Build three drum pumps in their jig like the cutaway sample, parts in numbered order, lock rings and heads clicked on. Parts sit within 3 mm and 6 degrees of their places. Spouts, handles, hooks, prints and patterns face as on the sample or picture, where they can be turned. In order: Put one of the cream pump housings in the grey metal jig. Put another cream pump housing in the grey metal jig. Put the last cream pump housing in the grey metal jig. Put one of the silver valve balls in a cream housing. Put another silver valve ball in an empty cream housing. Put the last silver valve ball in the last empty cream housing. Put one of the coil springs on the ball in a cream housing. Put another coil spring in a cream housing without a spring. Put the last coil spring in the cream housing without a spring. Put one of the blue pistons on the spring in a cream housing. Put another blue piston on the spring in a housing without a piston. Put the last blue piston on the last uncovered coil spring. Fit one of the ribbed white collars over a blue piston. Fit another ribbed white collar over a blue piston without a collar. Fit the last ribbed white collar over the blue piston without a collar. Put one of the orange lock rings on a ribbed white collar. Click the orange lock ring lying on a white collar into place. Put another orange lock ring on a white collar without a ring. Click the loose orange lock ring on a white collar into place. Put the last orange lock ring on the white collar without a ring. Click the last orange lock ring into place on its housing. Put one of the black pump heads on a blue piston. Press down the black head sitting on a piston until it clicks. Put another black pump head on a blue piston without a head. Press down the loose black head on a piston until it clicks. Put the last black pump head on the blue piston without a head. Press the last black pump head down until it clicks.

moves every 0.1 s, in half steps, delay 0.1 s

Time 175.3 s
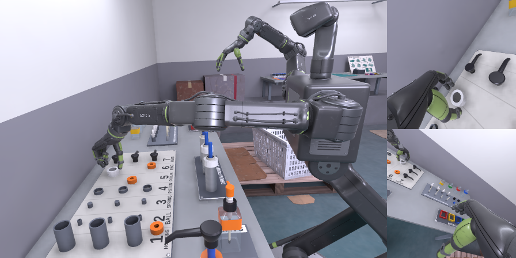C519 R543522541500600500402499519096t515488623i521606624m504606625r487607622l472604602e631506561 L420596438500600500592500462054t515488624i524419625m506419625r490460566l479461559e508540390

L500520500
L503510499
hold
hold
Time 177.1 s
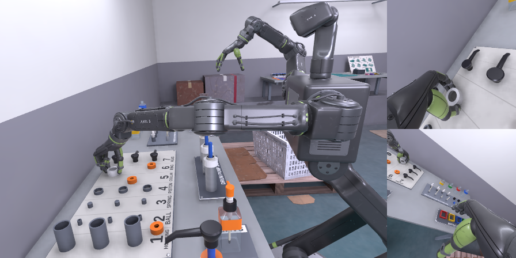C519 R543522541500600500402500519096t515488623i521606624m504606625r487607622l472604602e631506561 L421597439500600500592500462038t515480624i524427625m506427625r490460564l479461557e508540389

L548432508m500504499r500500497l501499498e510430456
L567424511l501499498e516418451
L578422514t501492499r500500497l501499498e522422452
L579426515t501490498i499505499m500504499l500500498e525430463
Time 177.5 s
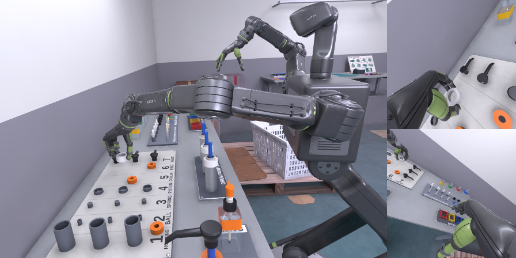C519 R543522541500600500402499519096t515488623i521606624m504606625r487607622l472604602e631506561 L434582441499600500592501462038t515480624i524428625m506428625r490460561l479460555e511523378

L580426517501502498500t501489498i499506499r500499497l500500498e527436470
L581426519l500500498e529440474
L584428518m500505499r500499498l500499498e530444477
L584430518r500499498e531446482
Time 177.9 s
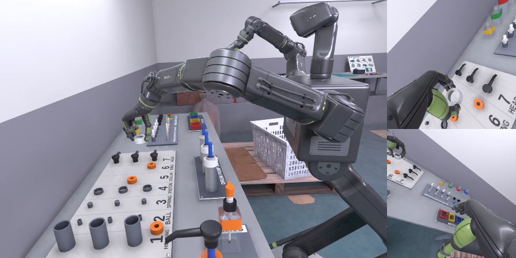C519 R543522541500600500402500519096t515488623i521606624m504606625r487607622l472604602e631506561 L452567445499600500592501461037t515480624i524428625m506428625r490459558l479460552e517509372

L586434519e532450485
L589436519e534452489
L590438520500502500500r500499499l500499499e534454492
L590442520e532458495
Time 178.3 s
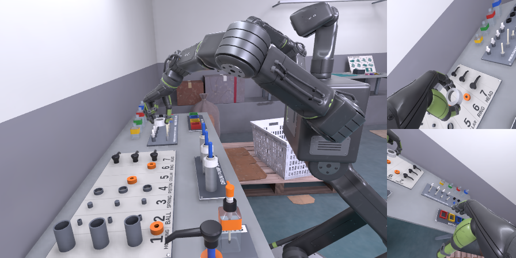C519 R543522541500600500402500519096t515488623i521606624m504606625r487607622l472604602e631506561 L471553450499600500592501461037t515480624i524428625m506428625r490458557l478459551e525499369

L595448520499502497500e533458498
L596458521e533460501
L599474521e533464505
L599492521500502500500e529470507
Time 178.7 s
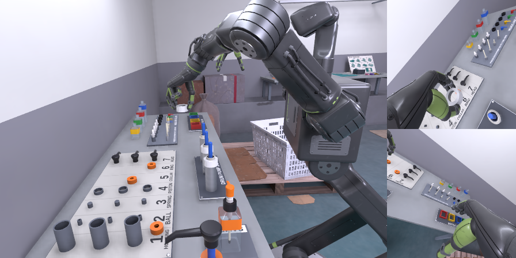C519 R543522541500600500402500519096t515488623i521606624m504606625r487607622l472604602e631506561 L492545454500600500592500460037t515480624i524428625m506428625r490457556l478458551e532490369

L583526517e517482511
L560558511e501494517
L534586506e486506522
L512596503e476516525
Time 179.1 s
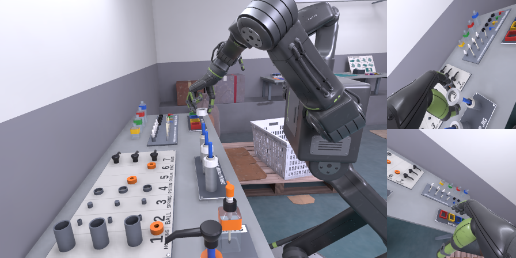C519 R544522541499600500402499519096t515488623i521606624m504606625r487607622l472604602e631506561 L506556457499600500591501459037t515480624i524428625m506428625r490457556l478458551e533488372

L503584499e476520522
L501562498e479518517
L501530498e489510509
L501508498e495502504
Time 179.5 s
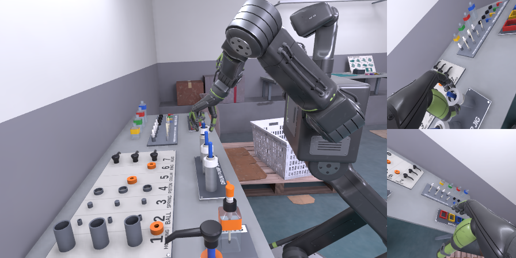C519 R543522541500600500402499519096t515488623i521606624m504606625r487607622l472604602e631506561 L506570458500600500591500459037t515480624i524428625m506428625r490457556l478458551e529491376

hold
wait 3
L499498497
hold
L499500497
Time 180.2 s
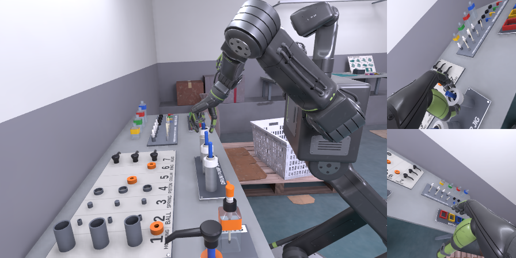C519 R543522541500600500402499519096t515488623i521606624m504606625r487607622l472604602e631506561 L506570458500600500591500459037t515480624i524428625m506428625r490457556l478458551e529491376

hold
L499498497
hold
L499500497
L497506498
L497512498
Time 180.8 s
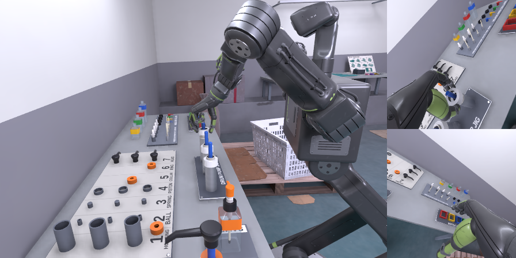C519 R543522541500600500402499519096t515488623i521606624m504606625r487607622l472604602e631506561 L506571457500600500591500459037t515480624i524428625m506428625r490457556l478458551e528492376

L498514499
L499518497
L501522496
L501522498
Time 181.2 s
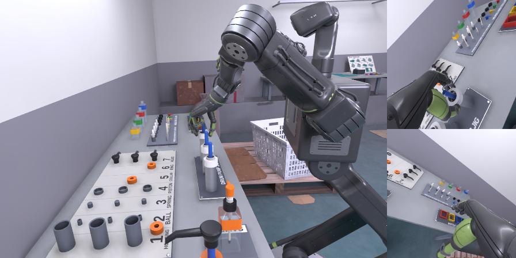C519 R543522541500600500402499519096t515488623i521606624m504606625r487607622l472604602e631506561 L506575457500600500591500459037t515480624i524428625m507428625r490457556l478458551e527494377

L501520498
L499516497
hold
hold
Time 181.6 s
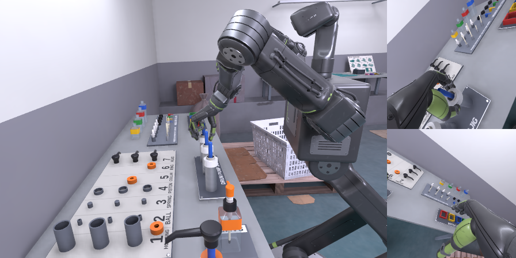C519 R543522541500600500402499519096t515488623i521606624m504606625r487607622l472604602e631506561 L506578457500600500591500459037t515480624i524428625m506428625r490457556l478458551e525495378

hold
hold
hold
hold
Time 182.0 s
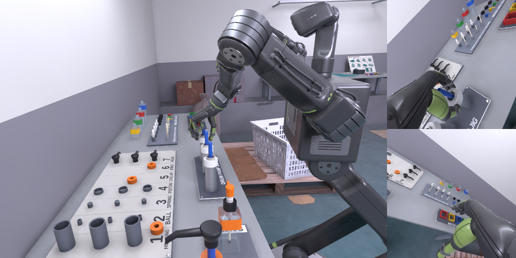C519 R543522541499600500402499519096t515488623i521606624m504606625r487607622l472604602e631506561 L506578457500600500591500459037t515480624i524428625m506428625r490457556l478458551e525495378

L499502497t502491499i499504499m500503499
L499504497t501497500i500502500m500501500
Lt500501500i500499500m500499500
Lt500503500i500497500m500497500
Lt500505500i500495500m500495500
L501496498t500506500i500493500m500493500r500502503l500501501
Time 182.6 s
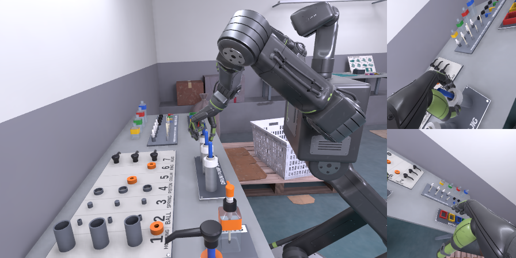C519 R543522541500600500402499519096t515488623i521606624m504606625r487607622l472604602e631506561 L505579457500600500591500459042t515483624i524426625m507427625r490457556l478458551e525495378

L501470498t500503500r500502506l501502505e516484494
L501440498r500502506l500502504e526472486
L501416498r500500503l501502506e532470478
L499404494r500500502e533472472
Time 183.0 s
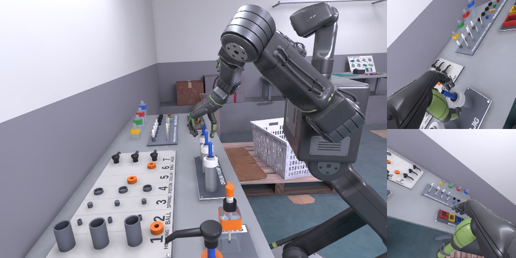C519 R543522541500600500402500519096t515488623i521606624m504606625r487607622l472604602e631506561 L506570458500600500591500459052t515487624i524420625m507420625r490460562l478460555e530491375

L497414483500506500500r500500502l501500504e528484461
L491428467500512500500r500501503l500500502e520498446
L478456439500520500500r500500502e511522418
L470478415501530498500r500500502e509544397
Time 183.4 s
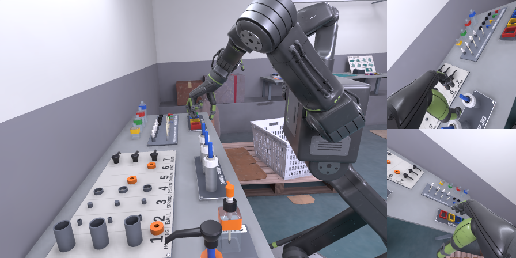C519 R543522541499600500402499519096t515488623i521606624m504606625r487607622l472604602e631506561 L504553453499600500588500453052t515487624i524420625m507420625r490460564l479461559e534491362

L466500403501534498500
L466510400500536500500
L466518403498536499500
L467524406498534499500
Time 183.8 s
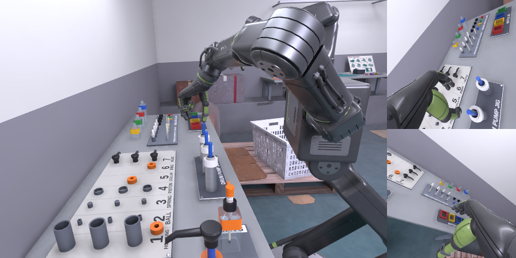C519 R543522540500600500402499519096t515488623i521606624m504606625r487607622l472604602e631506561 L496553432500600501574500433052t515487624i524420625m507420625r490460566l479461559e537506339

L467530406499534502500e526570433
L467532406499536502500e529564442
L467534406500534500500e525558456
L468538408500534500500
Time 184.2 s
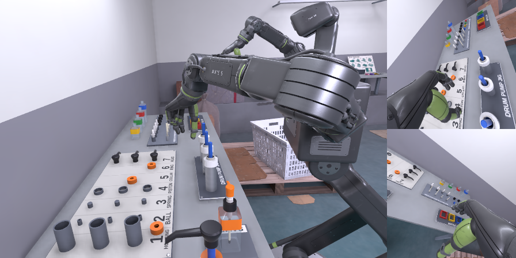C519 R543522540499600500402499519096t515488623i521606624m504606625r487607622l472604602e631506561 L489560412500600500555500416052t515487624i524420625m507420625r490460566l479461559e542521326

L468540408500534500500
L468542411499534502500
L470544412499534502500
L470548412500532500500
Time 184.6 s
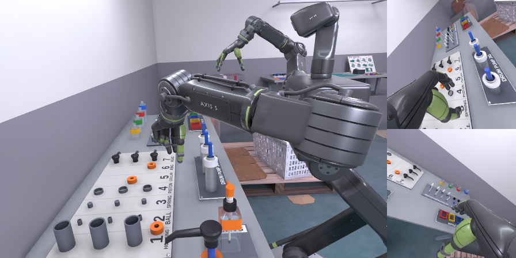C519 R543522540499600500402499519096t515488623i521606624m504606625r487607622l472604602e631506561 L481569392500600501532501405052t515487624i524420625m507420625r490460566l479461559e545531322

L470550415500530500500e492514502
L471554418497530501500
L472560423499530502500
L475564433499526502500
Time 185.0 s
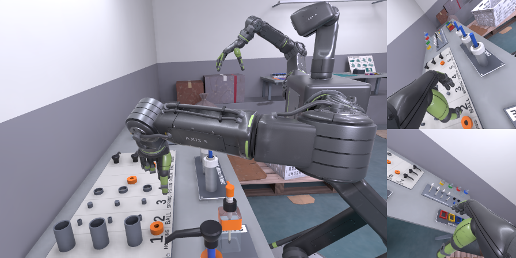C519 R543522540500600501402499519096t515488623i521606624m504606625r487607622l472604602e631506561 L474581373500600500510500401052t515487624i524420625m507420625r490460566l479461559e542534323

L484558453499518502500
L492546473499512502500
L496524488
L499506497
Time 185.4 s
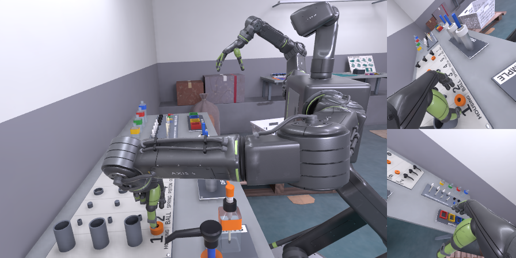C519 R543522540500600501402499519096t515488623i521606624m504606625r487607622l472604602e631506561 L471593364500600501498500400052t515487624i524420625m507420625r490460566l479461559e539538325

hold
hold
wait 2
L501498503
hold
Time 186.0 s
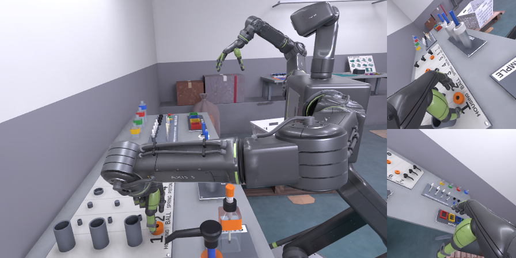C519 R543522540500600501402499519096t515488623i521606624m504606625r487607622l472604602e631506561 L471593364499600500498500400052t515487624i524420625m507420625r490460566l479461559e539538325

hold
L502498501
hold
L502500501t500496500i500504500m500504500
L502516501t500495500i500502500m500502500
L502532501t500496500i500504500m500503500
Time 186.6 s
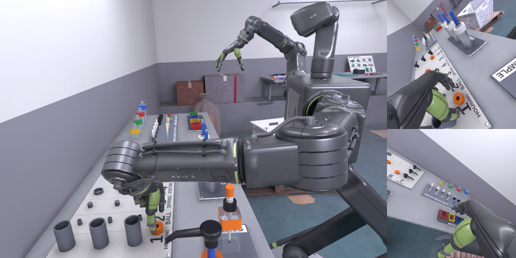C519 R543522540500600501402499519096t515488623i521606624m504606625r487607622l472604602e631506561 L471594364499600500498500400049t515485624i524422625m507422625r490460566l479461559e539538325

L501532498t500497500i500502500
L500520500t500501500i500499500m500499500e495498504
L502508501t500496500i500501500m500501500e493496503
L502500501t500501500i499500500m500499500
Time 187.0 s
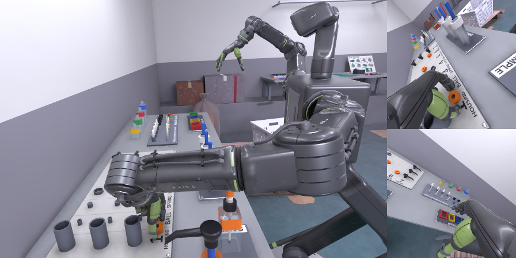C519 R543522540500600501402499519096t515488623i521606624m504606625r487607622l472604602e631506561 L471600364500600500498500400045t515482624i524423625m507423625r490460566l479461559e538539325

L500500500500500500500t500496500i500503500m500502500
L500500500t500501500i500501500
Lt500496500i500504500m500504500
L503498499t500496500i500504500m500504500
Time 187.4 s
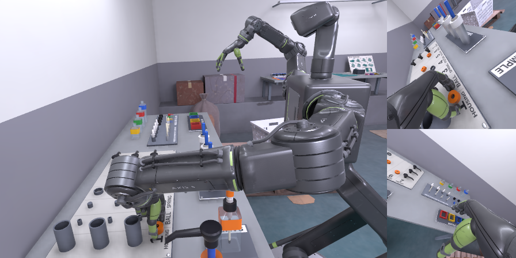C519 R543522540500600501402499519096t515488623i521606624m504606625r487607622l472604602e631506561 L471600364500600500498500400041t515480624i524425625m506425625r490460566l479461559e538539325

Li500504500m500504500
Lt500496500i500504500m500504500
L500498500t500497500i500504500m500504500
Lt500497500i500504500m500504500
